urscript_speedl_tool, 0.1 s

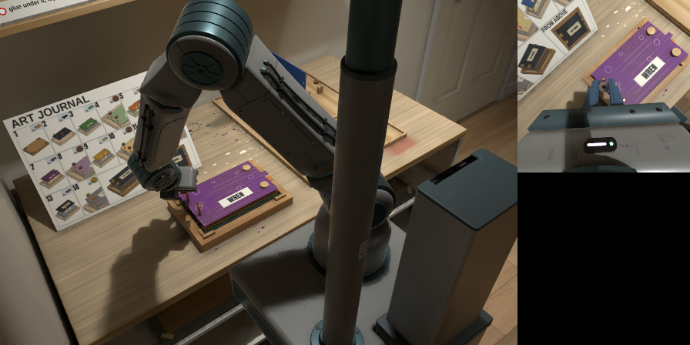R -223 740 800, 6 80 59, 100 -1 -9, 18. Base. Camera 863, -4 66 75, 100 5 0

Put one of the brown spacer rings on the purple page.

speedl(in_tool([0.019, -0.006, 0.026, 0.00, 0.00, 0.00]), a=5)
rq_move(255)
set_base([0.000, 0.000, 0.00])
